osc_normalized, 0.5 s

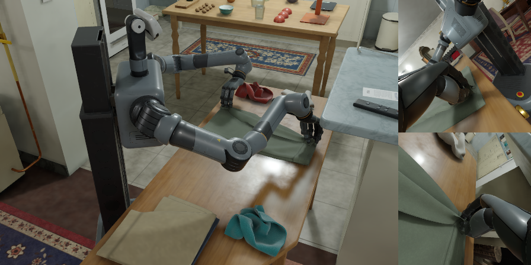R 727 -83 747, 7 -25 -97, 81 58 -9, 2, tips 17 42 121, 25 61 125, 6 60 125, -13 53 121. L 443 248 754, -21 -36 -91, 56 71 -42, 0, tips 18 -46 120, 25 -59 125, 6 -59 125, -13 -52 121. Base. Camera 115 -1265 1657, 11 82 -57, 99 -14 -1

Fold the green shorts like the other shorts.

[0.000, 0.000, 0.000, 0.000, 0.000, 0.000, 0.37, -0.025, -0.282, 0.095, 0.018, 0.193, 0.050, 0.000, 0.134, 0.027, -0.006, 0.098, 0.000, 0.000, 0.000, 0.000, 0.000, 0.000, 0.000, 0.37, -0.025, 0.293, 0.091, 0.019, -0.201, 0.046, 0.000, -0.154, 0.027, -0.012, -0.119, 0.002, 0.000, 0.000, 0.000]
